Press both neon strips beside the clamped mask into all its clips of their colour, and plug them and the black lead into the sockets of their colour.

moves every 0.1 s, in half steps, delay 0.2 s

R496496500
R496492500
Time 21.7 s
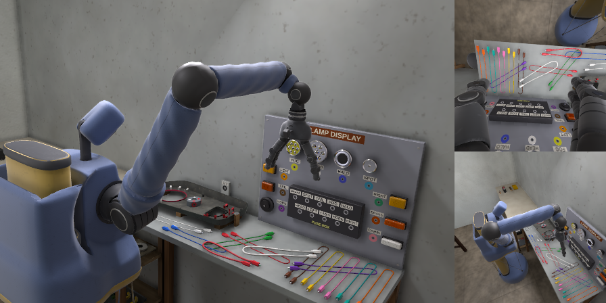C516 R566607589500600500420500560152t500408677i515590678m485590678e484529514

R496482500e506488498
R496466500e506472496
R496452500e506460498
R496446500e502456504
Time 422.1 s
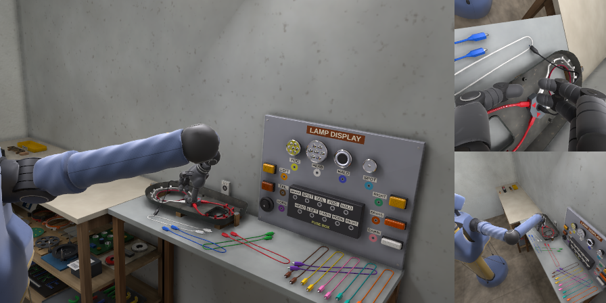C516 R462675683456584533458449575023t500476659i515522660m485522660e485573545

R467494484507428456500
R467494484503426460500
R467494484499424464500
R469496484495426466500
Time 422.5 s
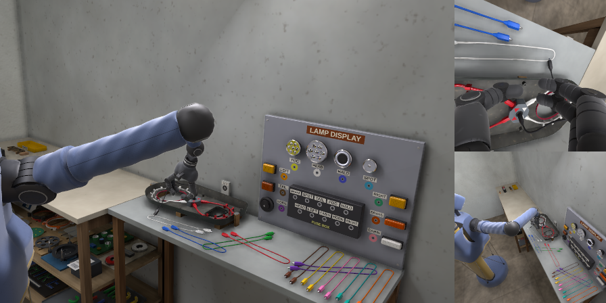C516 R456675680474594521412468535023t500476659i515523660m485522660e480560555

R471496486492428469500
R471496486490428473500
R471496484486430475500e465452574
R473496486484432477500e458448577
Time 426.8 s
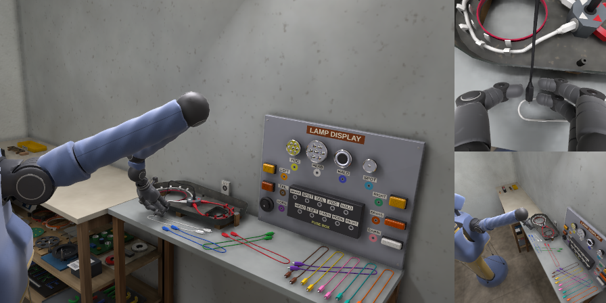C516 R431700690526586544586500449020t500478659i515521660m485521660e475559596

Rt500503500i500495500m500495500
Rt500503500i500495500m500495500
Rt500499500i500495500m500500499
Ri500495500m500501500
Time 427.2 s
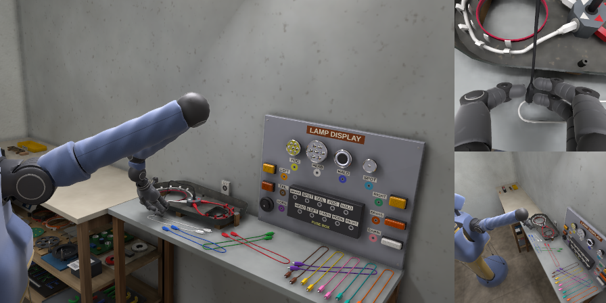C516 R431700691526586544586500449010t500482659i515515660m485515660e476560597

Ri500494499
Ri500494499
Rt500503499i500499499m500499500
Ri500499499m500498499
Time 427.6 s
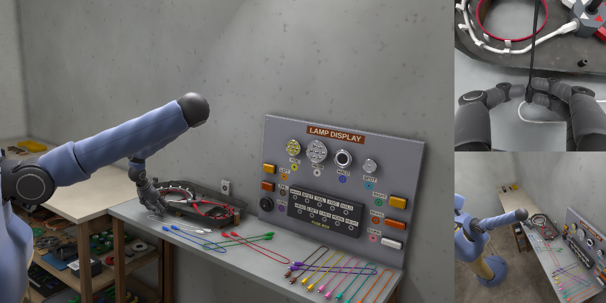C516 R431700691526586544586500449009t500481659i515510661m485515660e476560597

R496494498t500504499
R496492496
R496492494
R496490496
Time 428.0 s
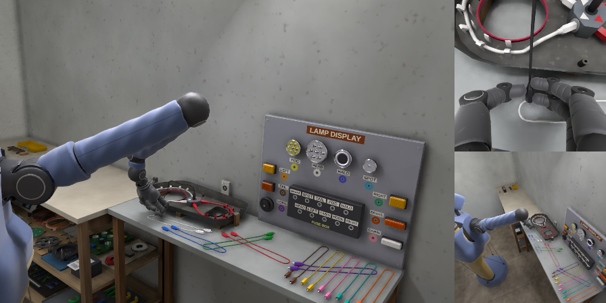C516 R431700691526586544586500449008t500482659i515510661m485515660e475560597

hold
R498496498
hold
hold
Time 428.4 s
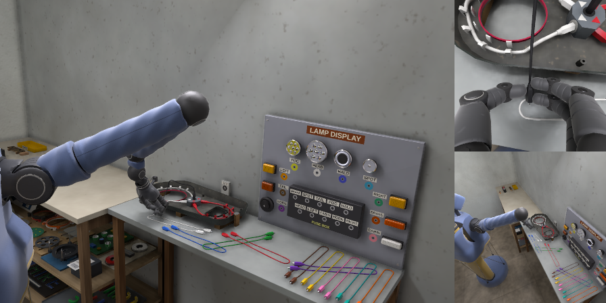C516 R430699690526586544586500449008t500482659i515510661m485515660e475558596

R498490498t500504498i500497498m500497499e498494496
R498484500
R500474500
R500468502
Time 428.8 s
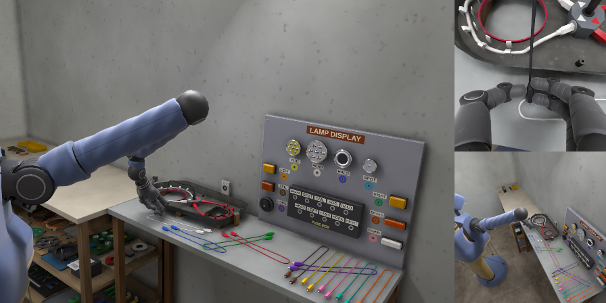C516 R431698690526586544586500449008t500482659i515510660m485515660e475558596

R502464502
R502464502m500497499
R500472502
R498482500
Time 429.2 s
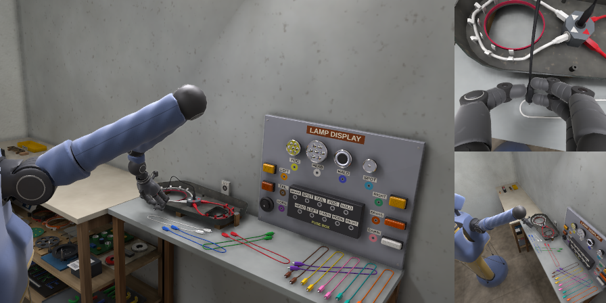C516 R431692691526586544586500449007t500482659i515510660m485515660e473553594

R498490500
hold
hold
hold
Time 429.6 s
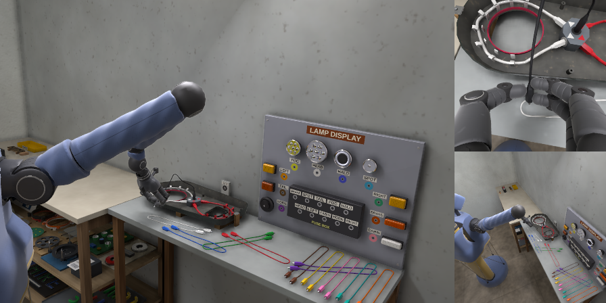C516 R431689692526586544586500449007t500482659i515510660m485514660e472550592

R500494498496504504500
R502490500489508509500
R502484502483516515500
R502480502476522520500
R504478502472526522500
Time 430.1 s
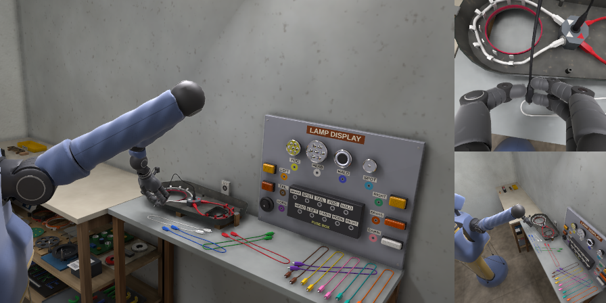C516 R432688692524588540585501447007t500482659i515510660m485514660e471549592

R504476502473526518500
R502482502479520514500t500504498
R502486502485514509500
hold
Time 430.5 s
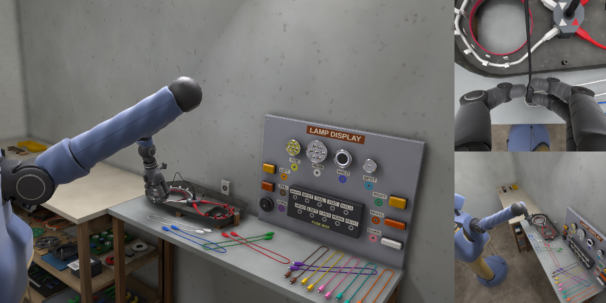C516 R433685692516597519573502432007t500482659i515510660m485514660e468546596

hold
R498498498500500500500i500497499
hold
hold
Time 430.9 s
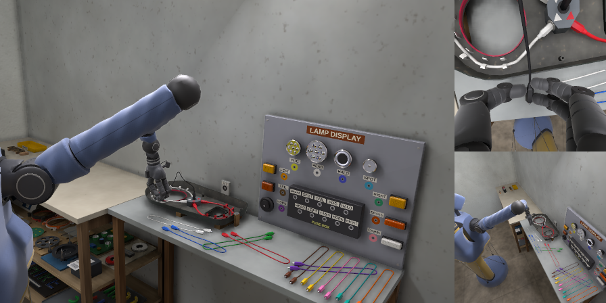C516 R433683692513598512569500427007t500482659i515510660m485514660e467545598

R498496498
hold
Rt500504498i500496498m500497499
Rt500505498
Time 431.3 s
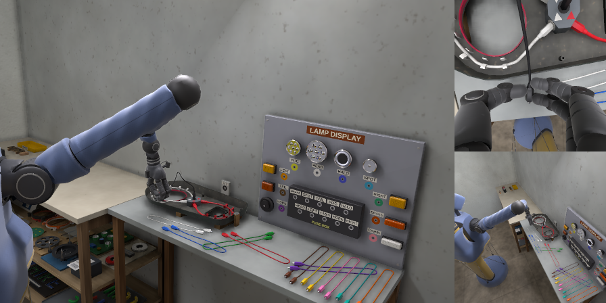C516 R433683692513599512569500427006t500483659i515510661m485514660e467545598

Rm500496498
Rt500506497i500495497
hold
Rt500506497i500494497m500494497
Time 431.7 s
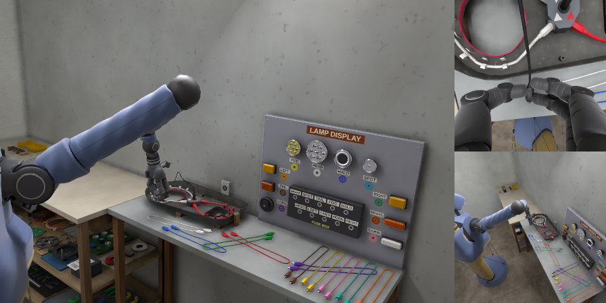C516 R433683692513599512569500427006t500484659i515510661m485514660e467545598

R498496498500502500500t500507497
R504488500500512502500t500507496i500493497
R514478505500528502500t500508496i500493496m500493497
R527464510498552504500i500492496
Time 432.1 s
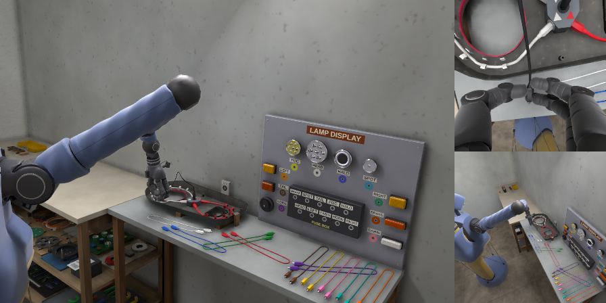C516 R433683692513599511567500426005t500484659i515510661m485514660e467545598

R537450515498572506500i500493496e489488509
R545442519498586504500t500507497m500494497e489488511
R551438522500596502500t500506497i500494497m500495497e491494515
R554444526502600502500
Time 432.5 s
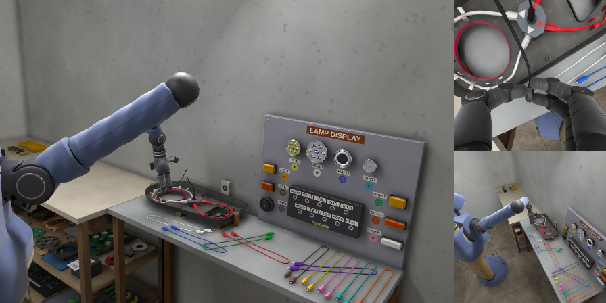C516 R440675695513599505529501404005t500484659i515509661m485513661e466543599

R556456528504600504500t500505497e491494515
R558466530508598507500m500496498e491494513
R560472532510598507500i500495498e507516509
R562476535508600507500t500505498e515530511
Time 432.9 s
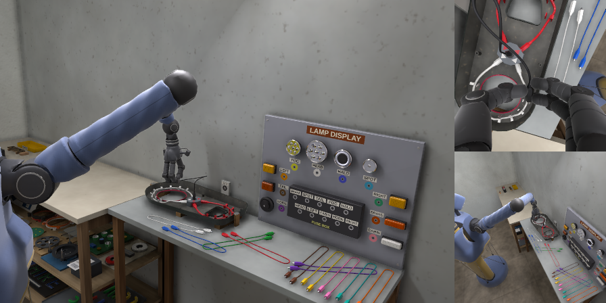C516 R452665701510600498455502411005t500484659i515509661m485513661e464541601

R564482535508598507500e503516518
R564490531508592507500t500504498m500497498e507520515
R563498521506584504500m500496498
R568518509506574500500
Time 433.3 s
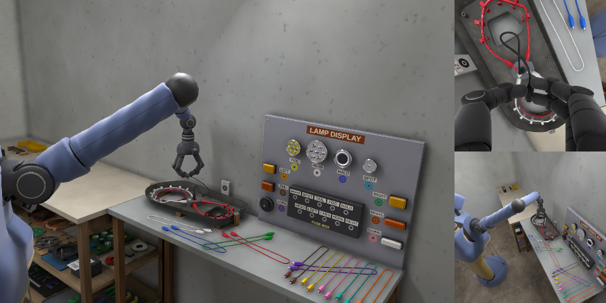C516 R466661709502600499406502465005t500484659i515509661m485513661e465544602

R570536503506564498500
R570546499508558499500
R568546497508554497500
R564544497508550497500
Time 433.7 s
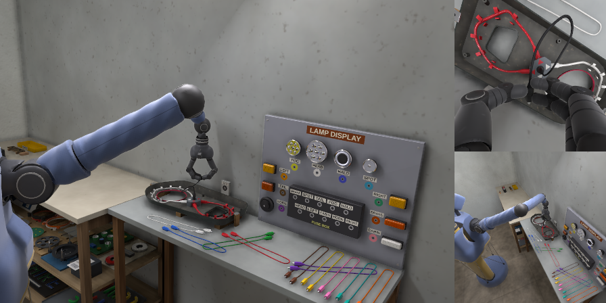C516 R482666712501600503402501519005t500484659i515509661m485514661e471553602

R560540498508544495500
R550534500508532495500
R536528501508522495500
R524514504506512494500
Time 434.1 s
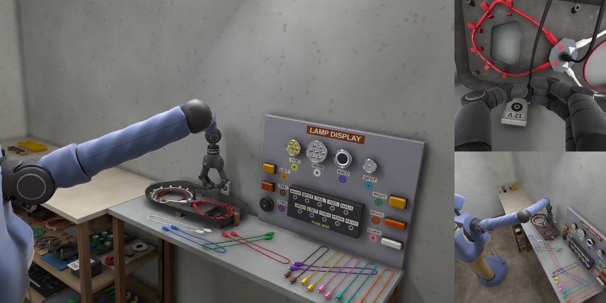C516 R496677712505600507415500553005t500484659i515509661m485514661e477565599

R514506501504506496500
R504500500
R498498498502500498500
hold
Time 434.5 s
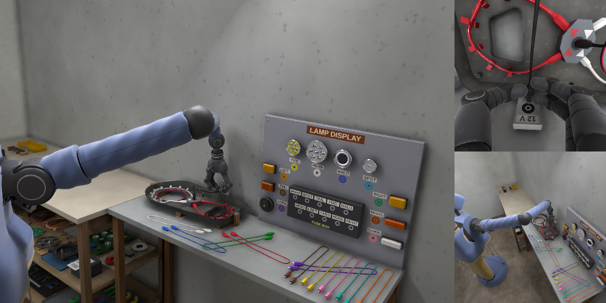C516 R502681713508599511420500560005t500484659i515509661m485514661e480570597

hold
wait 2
R498494496
hold
hold
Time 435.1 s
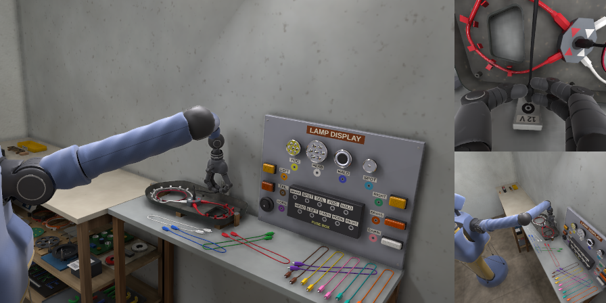C516 R501681713508599511420500560005t500484659i515509661m485514661e480571597

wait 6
R500498498
R502498500
R502498502
hold
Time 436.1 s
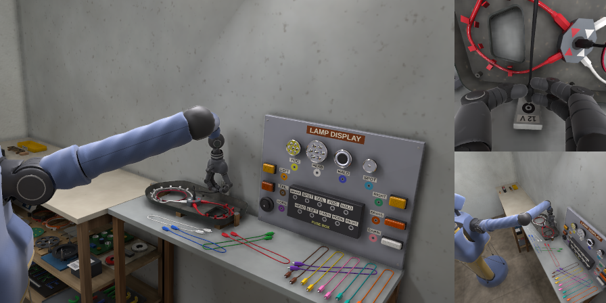C516 R502681713508599511420500560005t500484659i515509661m485514661e480571597

hold
hold
R500494500
R500494502
R500496502
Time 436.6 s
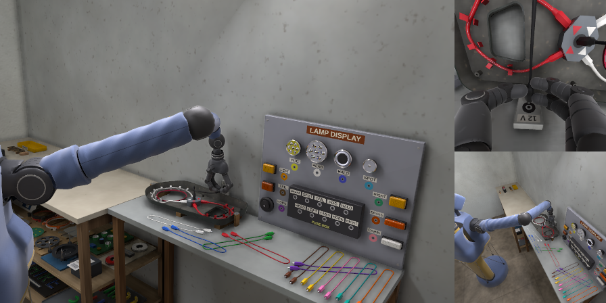C516 R502681713508599511420500560005t500484659i515509661m485514661e480571597

hold
hold
hold
R500498500
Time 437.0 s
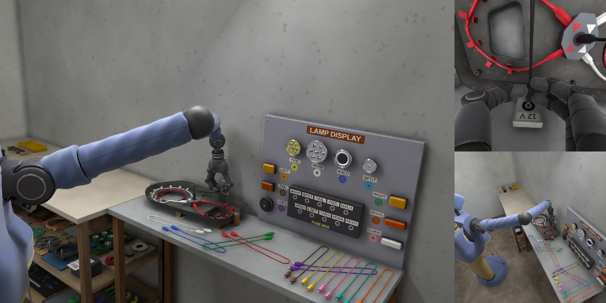C516 R503681714508599511420500560005t500484659i515509661m485514661e480571598

R502498502
R504498502
R502496502
R502496502
hold
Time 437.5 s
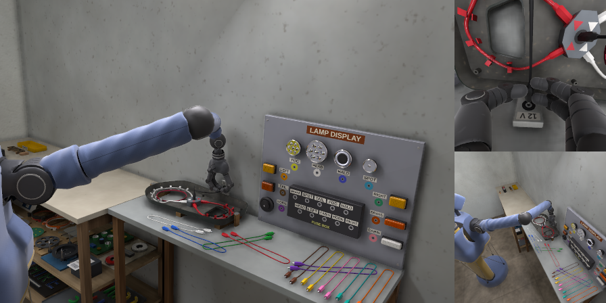C516 R503681715508599511420500560005t500484659i515509661m485514661e480571599

R502496502
R502496502
hold
hold
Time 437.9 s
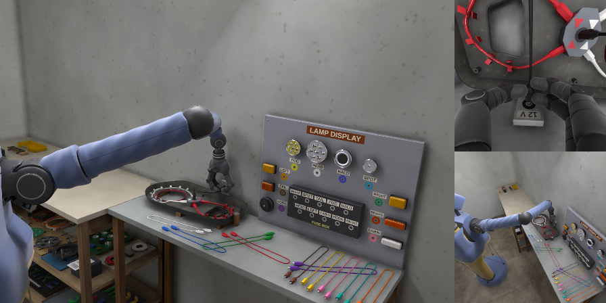C516 R504681716508599511420500560005t500484659i515509661m485513661e479571600

hold
Rt500505497i500495497m500496498
Rt500505498i500496497
R498496496t500504499i500499498m500498499
Rt500502500i500503499m500499500
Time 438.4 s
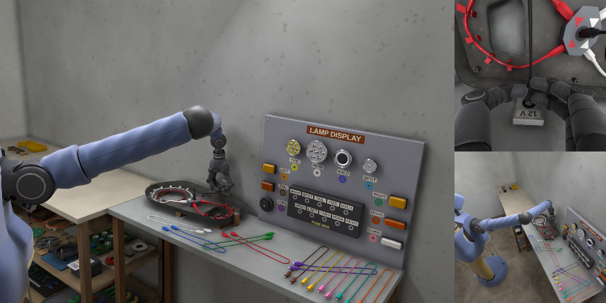C516 R504681716508599511420500560004t500484659i515509661m485513660e479571600

Rt500501500i500504499m500500499
hold
Rm500499499
hold
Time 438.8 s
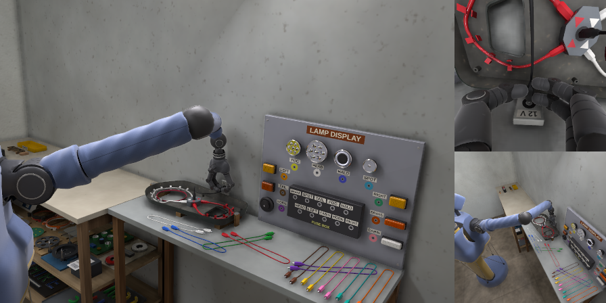C516 R504681716508599511420500560006t500485659i515512660m485514661e479571600

Ri500495500m500499500
hold
Ri500495500
R496496498t500504497i500498498m500497498
Rt500511494i500493495m500492496
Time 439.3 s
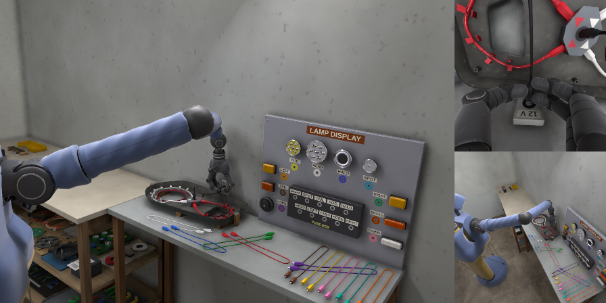C516 R504681716508599511420500560006t500484659i515511661m485514660e479571600

Rt500517489i500488492m500487493
Rt500519488i500486491m500485492
Ri500485491
Rt500519487
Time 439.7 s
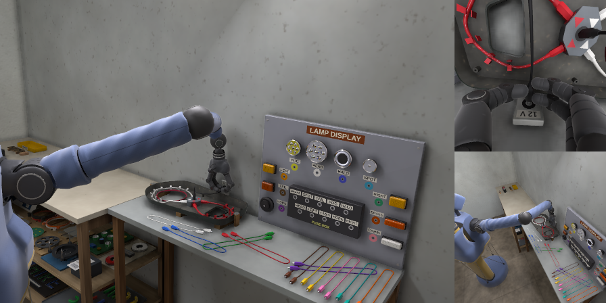C516 R504681716508599511420500560005t500485659i515511661m485514660e479571600

Rm500485491
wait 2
R498494498498500502500
R500492498
R502490500498500502500
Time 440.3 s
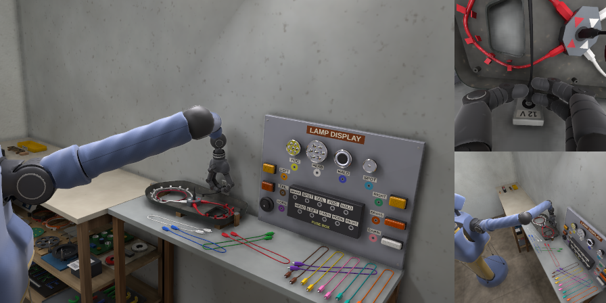C516 R504681716508599511420500560004t500485659i515511661m485514661e479571600

R504488504
R506488506
R507488509
R507488511t500519487i500484490m500483490
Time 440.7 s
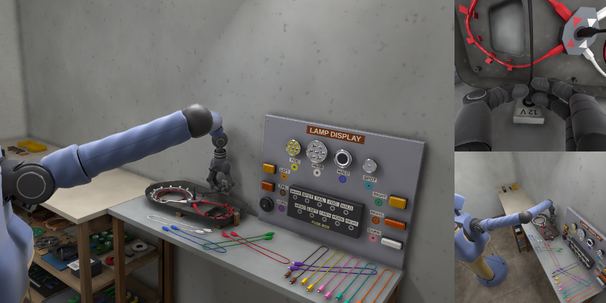C516 R504680716507599509420500560004t500486659i515511661m485514661e478570602

R507490511
R509490511
R511490513
hold
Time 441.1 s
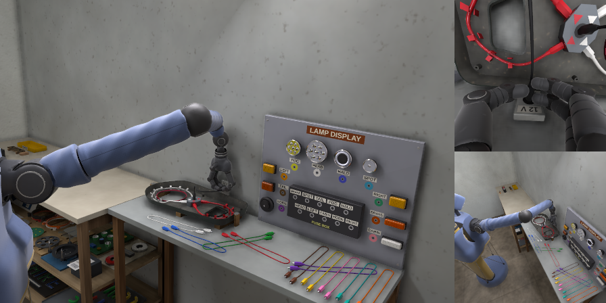C516 R505680717506599509420500560004t500486659i515511661m485514661e477570604

hold
hold
R505492508
R504490504
R500490500
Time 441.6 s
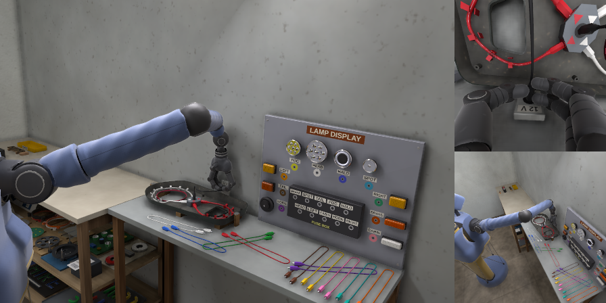C516 R505680717506599509420500560004t500486659i515511661m485514661e477570605

R498490496
R496492496
R494492496
R494492496
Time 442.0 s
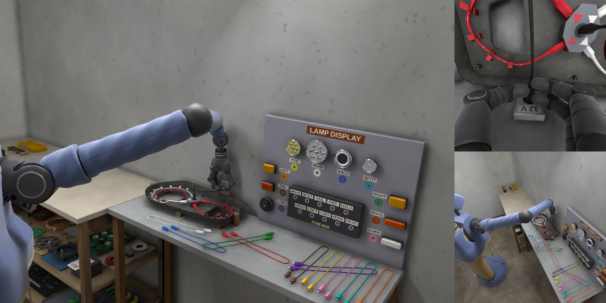C516 R505680717507599509420500560004t500486659i515511661m485514661e478570604

R496492496
hold
hold
hold
hold
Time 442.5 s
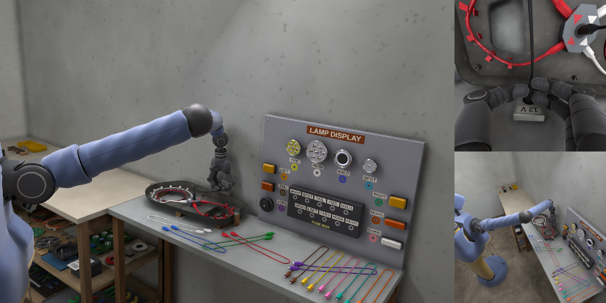C516 R505680717507599509420500560003t500486659i515511661m485514661e478570603

hold
R498496496
hold
R498494496500500500500
hold
R498496496
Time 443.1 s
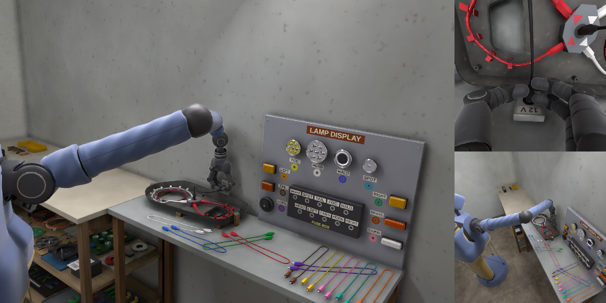C516 R505680717507599509420500560003t500486659i515511661m485514661e478570603

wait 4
Rt500516489i500488492m500486492
R498494496t500503495i500500496m500498496
R498492496502500498500t500489499i500513499m500511499
Rt500483501i500513499m500514499
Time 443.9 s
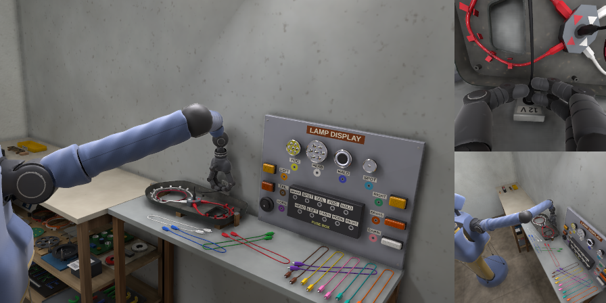C516 R505680717506599509420500560003t500486659i515511661m485514661e478570603

Rt500481503i500517501m500515500
Rt500490501i500510501m500508500
Rt500497500m500503500
Rt500501499
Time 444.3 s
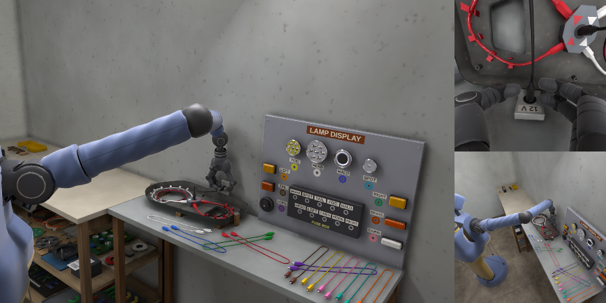C516 R505679717507599510420500560034t500470660i515525660m485528660e478570602

hold
Rt500501499
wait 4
R496494498
R496490498
R496482494
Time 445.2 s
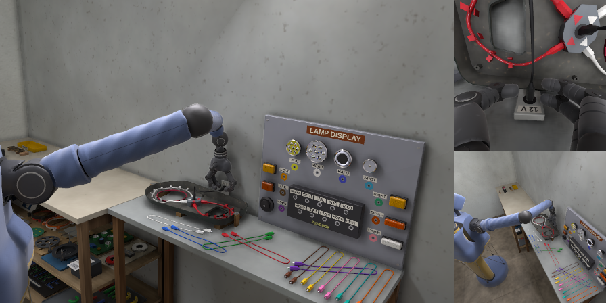C516 R505680717507599510420500560037t500470659i515529660m485529660e478570602

R495472492
R493470491
R494476494
R496486496
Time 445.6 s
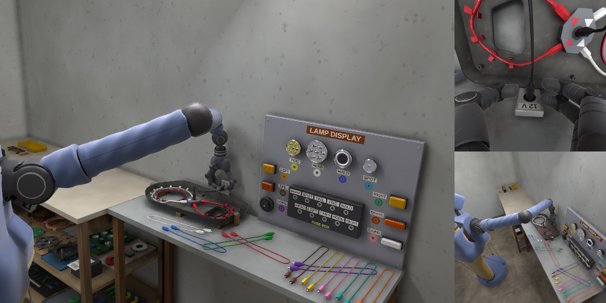C516 R504677716507599510420500560037t500470659i515529660m485529660e478569601

R498492498
hold
hold
Rt500501500i500499500
